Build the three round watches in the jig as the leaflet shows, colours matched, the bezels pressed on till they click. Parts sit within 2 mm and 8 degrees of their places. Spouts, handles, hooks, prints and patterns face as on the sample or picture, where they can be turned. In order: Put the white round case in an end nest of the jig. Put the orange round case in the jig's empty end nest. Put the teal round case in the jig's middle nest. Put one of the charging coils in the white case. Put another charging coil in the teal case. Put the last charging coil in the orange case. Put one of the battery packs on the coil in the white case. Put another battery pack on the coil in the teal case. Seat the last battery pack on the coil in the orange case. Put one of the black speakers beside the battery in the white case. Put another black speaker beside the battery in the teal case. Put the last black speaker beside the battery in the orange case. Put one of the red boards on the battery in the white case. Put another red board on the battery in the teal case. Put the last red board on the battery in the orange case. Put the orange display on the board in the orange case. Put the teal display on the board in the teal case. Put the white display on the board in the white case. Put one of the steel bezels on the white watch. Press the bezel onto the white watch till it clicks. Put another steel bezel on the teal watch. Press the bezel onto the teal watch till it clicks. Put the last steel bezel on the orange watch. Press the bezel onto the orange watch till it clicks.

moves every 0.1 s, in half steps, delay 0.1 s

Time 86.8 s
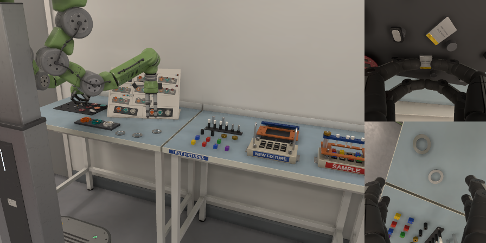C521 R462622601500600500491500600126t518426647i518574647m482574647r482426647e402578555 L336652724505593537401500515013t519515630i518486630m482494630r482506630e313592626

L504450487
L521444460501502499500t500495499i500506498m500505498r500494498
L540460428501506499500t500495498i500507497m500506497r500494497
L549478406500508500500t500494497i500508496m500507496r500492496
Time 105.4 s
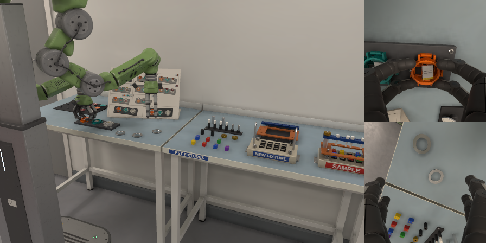C521 R462622601500600500491500600126t518426647i518574647m482574647r482426647e402578556 L365651641500600500407500536029t519523630i518478631m482478631r482524631e308600592

L499474499505500491500t500495498m500510496
L497484497509500487500t500496498
L496488496511500485500
L497488497512500484500m500509496
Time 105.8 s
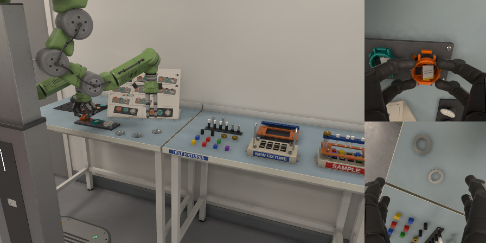C521 R462622601500600500491500600126t518426647i518574647m482574647r482426647e402578556 L365646642506600504407504537028t519523630i518479631m482478631r482524631e304601588

L499490499514500485500
L497490500514500485500
L496492499511500485500
L497494497509500487500
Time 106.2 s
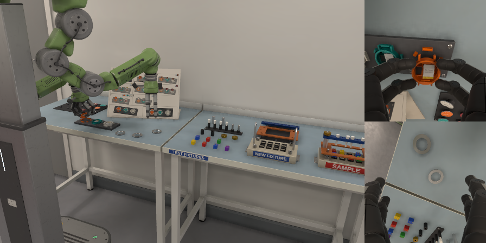C521 R462622601500600500491500600126t518426647i518574647m482574647r482426647e402578556 L366644642516598512408510537028t519523630i518479631m482478631r482524631e300601584

L499496499507500493500
hold
L499498499
hold
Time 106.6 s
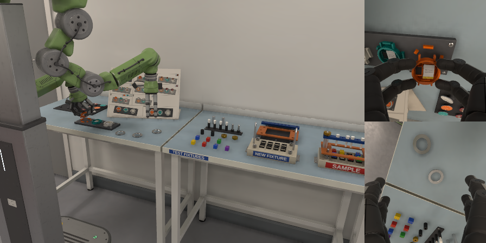C521 R462622601500600500491500600126t518426647i518574647m482574647r482426647e402578556 L365643642521596517408514538028t519523630i518479631m482478631r482524631e296601581

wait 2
L499502499496500504500
L500504500490500510500
L500504500488500516500
L501504501488500516500
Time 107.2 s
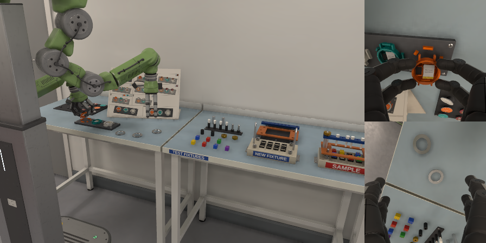C521 R462622601500600500491500600126t518426647i518574647m482574647r482426647e402578556 L365644642518597514408512537028t519523630i518479631m482478631r482524631e298601583

L500504500488500516500
L500506500488500516500
L500514500488500516500
L500520500488500513500
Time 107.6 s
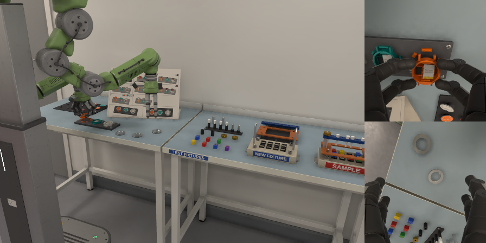C521 R462622601500600500491500600126t518426647i518574647m482574647r482426647e402578556 L365645642506600505407504537028t519523630i518479631m482478631r482524631e305600589

L501524499493500507500
L500522497
L497514497
hold
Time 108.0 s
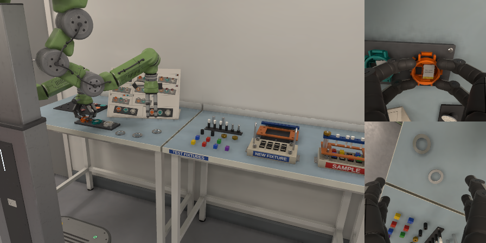C521 R462622601500600500491500600126t518426647i518574647m482574647r482426647e402578556 L366650642500600499407500536028t519523630i518479631m482478631r482524631e308600592

Lt499495497i500510496m500510496r500487494
Lt499494496i500511495m500512495r500485493
Lt500495497i500509496m500509496r500489495
Lt500498499i500503499m500504499r500496499
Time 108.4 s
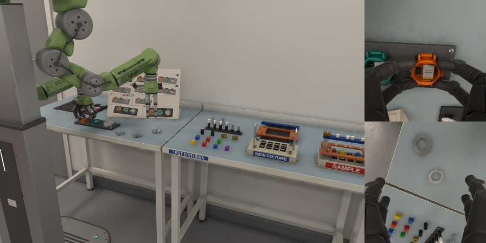C521 R462622601500600500491500600126t518426647i518574647m482574647r482426647e402578556 L366651642500600500407500536029t518524630i518478631m482478631r482524631e308600592

Lt501500500i500500499m500500499r500501500
Lt500501501i500499500m500499500r500502501
Lt500502500i500498500m500498500r500503500
Lt500503500i500497500m500497500r500503500
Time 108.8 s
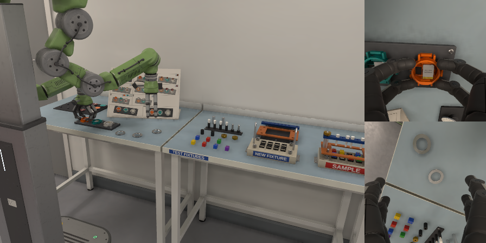C521 R462622601500600500491500600126t518426647i518574647m482574647r482426647e402578556 L365651642500600500407500536030t519524630i518478631m482477631r482525631e308600592

Lt500504500i500496500m500496500r500504500
Li500495500m500496500r500502500
hold
hold
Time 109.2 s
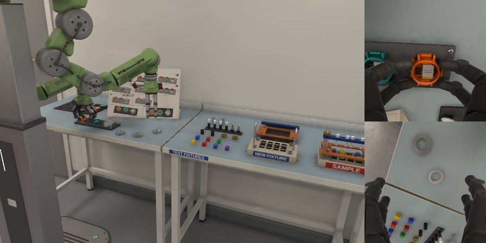C521 R462622601500600500491500600126t518426647i518574647m482574647r482426647e402578556 L365651642500600500407500536038t519528630i518474631m482474631r482528631e308600592

hold
hold
L499474501t500493501i500505500m500505500r500494500
L495452509500504500500
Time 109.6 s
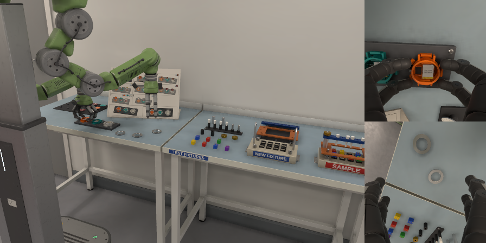C521 R462622601500600500491500600126t518426647i518574647m482574647r482426647e402578556 L365651642500600500407500536040t519528630i518472631m482473631r482528631e308600592

L487452526500516500500t500495500i500505500m500505500
L478466548500530500500i500505500m500505500r500494500
L469482572500544500500t500499500i500505500m500505500
L461494589500552500500t500498500i500505500
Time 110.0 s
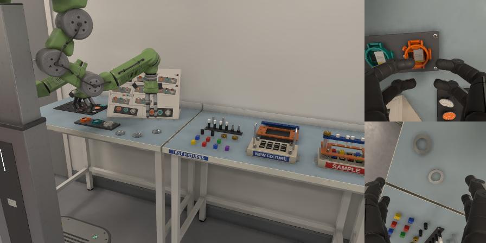C521 R462622601500600500491500600126t518426647i518574647m482574647r482426647e402578556 L362642649501600499413501550027t519522631i518478631m482479631r482521631e310599594

L458498595501556501500t500497500i500503500
L457500594501556501500t500501499i500502499m500502499r500498499
L457498594503556500500t500498498i500506497m500506497r500494497
L457498594503556500500t500500499i500501500m500501500r500499500
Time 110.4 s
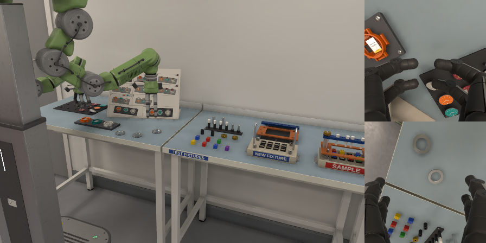C521 R462622601500600500491500600126t518426647i518574647m482574647r482426647e402578556 L354642668500600499440501580022t519520630i518482630m482482630r482518631e314596604

L458498595503558500500t500496499i500504498m500504498r500496498
L458500595501558501500t500499501i500497501m500497501r500503501
L458500595503558500500m500497501
L457500594503556500500
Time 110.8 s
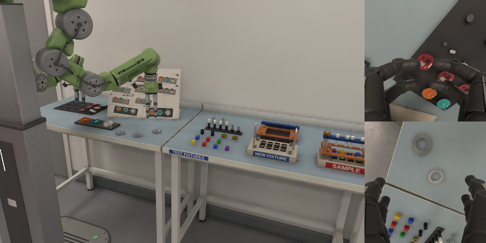C521 R462622601500600500491500600126t518426647i518574647m482574647r482426647e402578556 L343642691500600499482501598018t519518630i518483630m482483630r482517630e316590620

L461502586501554499500
L469506572501548499500
L481522545503528500500
L491532519503510500500
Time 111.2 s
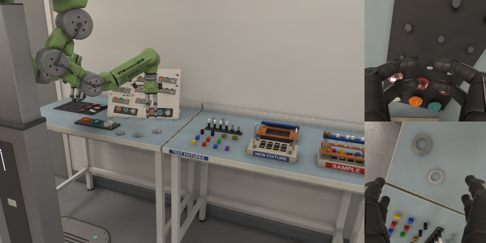C521 R462622601500600500491500600126t518426647i518574647m482574647r482426647e402578556 L337643706500600499513501599020t519518630i518482630m482482630r482518630e316585631

L497524503
L500508500
hold
hold
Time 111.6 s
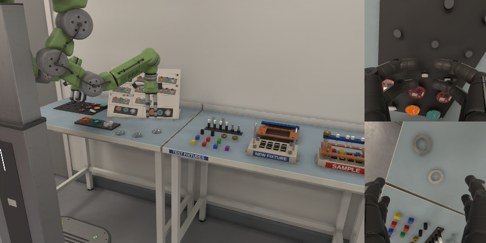C521 R462622601500600500491500600126t518426647i518574647m482574647r482426647e402578555 L336647707500600500514500599020t519518630i518482630m482482630r482518630e316585633

hold
hold
L500510497
L500520494501498501500
L500522494
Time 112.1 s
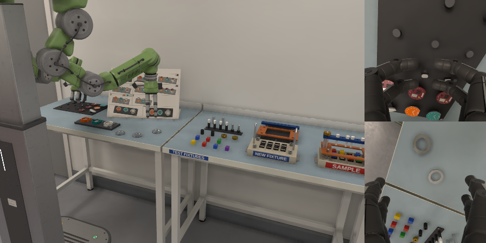C521 R462622601500600500491500600126t518426647i518574647m482574647r482426647e402578556 L336649707500600500514500599020t519518630i518482630m482482630r482518630e316585633

L500518497
L499510499
hold
hold
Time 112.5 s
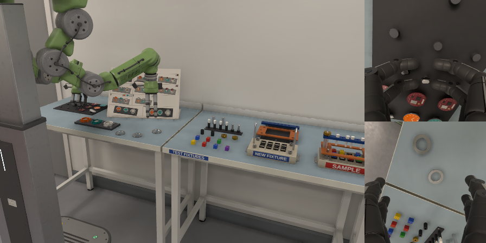C521 R462622601500600500491500600126t518426647i518574647m482574647r482426647e402578556 L337652707500600500513500599020t519518630i518482630m482482630r482518630e316586632

hold
Lt500494500i500504500m500505500r500495500
hold
Li500504500r500495500
Lt500497500i500504500m500505500r500495500
Lt500498500i500504500m500500501r500500501
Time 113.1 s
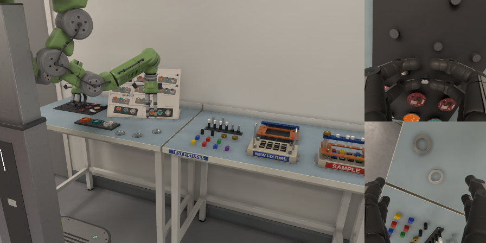C521 R462622601500600500491500600126t518426647i518574647m482574647r482426647e402578556 L336652707500600500513500599011t519513630i518486630m482486630r482514630e316586632

L499500499t500497500i500504500m500499500r500501500
Lt500497500i500504500
Lt500497500i500504500
Lt500496500i500505500
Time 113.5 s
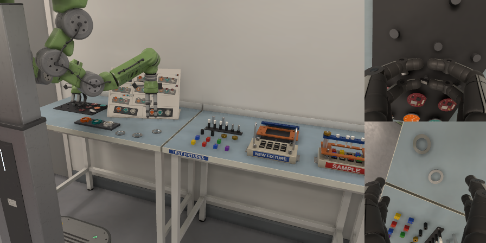C521 R462622601500600500491500600126t518426647i518574647m482574647r482426647e402578556 L336652707500600500513500599003t519510630i518490630m482486631r482514631e316586632

Li500505500
Lt500496500
Lt500499498i500503498m500504498r500496498
Lt500499499i500502499m500502500r500498500
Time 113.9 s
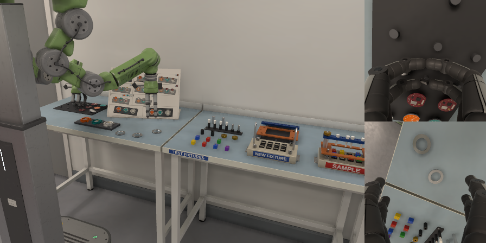C521 R462622601500600500491500600126t518426647i518574647m482574647r482426647e402578556 L336652707500600500513500599000t519507631i518494631m482486631r482514631e316586632

Lt500498499m500505500r500495500
Lt500498499i500503498m500502499r500498499
Li500504498m500503498
hold
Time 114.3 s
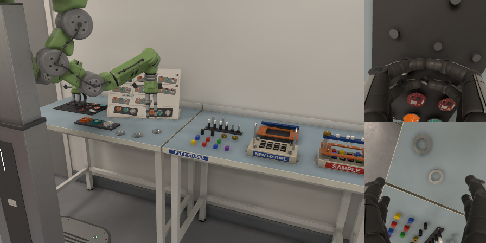C521 R462622601500600500491500600126t518426647i518574647m482574647r482426647e402578556 L336652707500600500513500599000t519506631i518494631m482486631r482512630e316586632

Li500503498
Lt500502499i500499499m500500499r500501500
Lt500509501i500491500m500496500r500505501
Lt500512502i500487500m500494500r500507501
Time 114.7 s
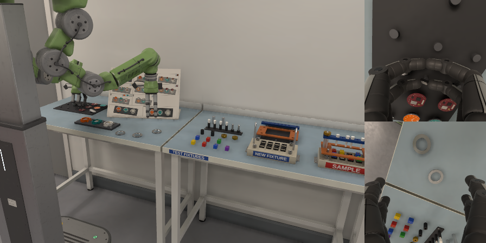C521 R462622601500600500491500600126t518426647i518574647m482574647r482426647e402578556 L336652707500600500513500599000t519508630i518493630m482486630r482513630e316586632

Lt500510500
hold
Li500497500
hold
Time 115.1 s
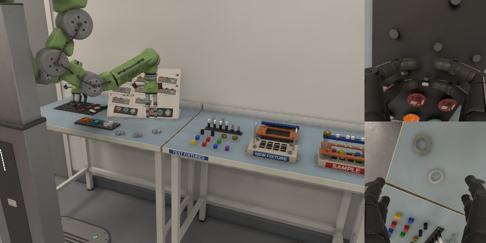C521 R462622601500600500491500600126t518426647i518574647m482574647r482426647e402578556 L336652707500600500513500599022t519519630i518481630m482481631r482519631e316586632

hold
hold
L499486499t500498500m500501500r500499500
L499474499i500501500
L499472499
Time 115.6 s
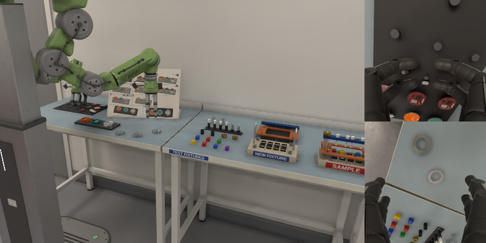C521 R462622601500600500491500600126t518426647i518574647m482574647r482426647e402578556 L336650707500600501513500599022t519518630i518481630m482481631r482519631e316586632

L499480499r500499500
L499488499499500499500i500501500
hold
hold
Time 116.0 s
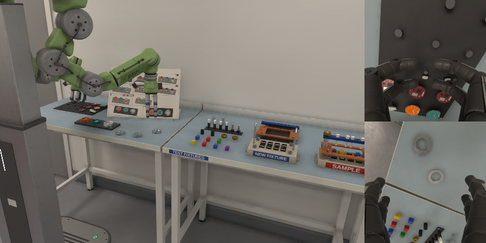C521 R462622601500600500491500600126t518426647i518574647m482574647r482426647e402578556 L336647707500600500513500599020t519518630i518482630m482482631r482518631e316586632

hold
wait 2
L501498496
hold
hold
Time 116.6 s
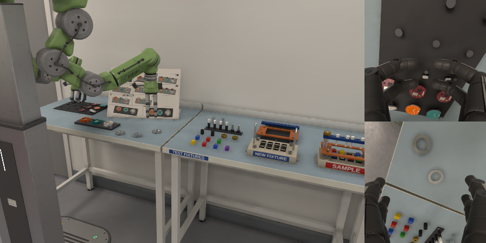C521 R462622601500600500491500600126t518426647i518574647m482574647r482426647e402578556 L337647706500600500513500599020t519518630i518482630m482482631r482518631e316585632

L499500499
hold
L499496499
L504478498
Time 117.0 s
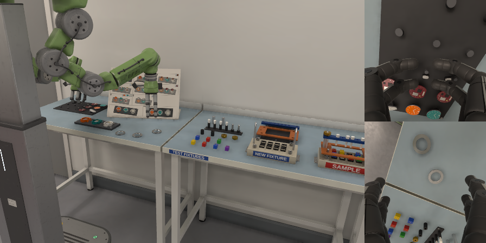C521 R462622601500600500491500600126t518426647i518574647m482574647r482426647e402578556 L336647706500600500513500599020t519518630i518482630m482482631r482518631e316586632

L510464495499502499500
L514470497498504487500
L517484497495506473500
L521494495493508466500
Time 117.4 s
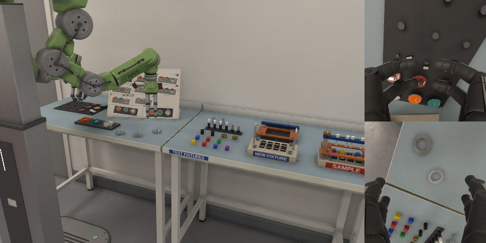C521 R462622601500600500491500600126t518426647i518574647m482574647r482426647e402578556 L340642706509600498516500599020t519518630i518482630m482482631r482518631e315585632

L527498495492510465500
L524502495493510466500
L520506496494508468500
L515522495496504478500
